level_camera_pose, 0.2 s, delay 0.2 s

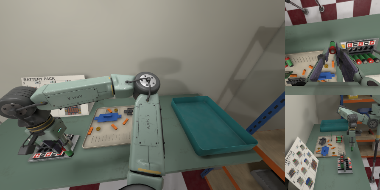R -332 417 207, 0 100 0, -100 0 2, 19. Base. Camera 560, 0 58 81, 100 0 0
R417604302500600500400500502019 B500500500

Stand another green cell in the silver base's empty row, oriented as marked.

R399595311500600500406500533000
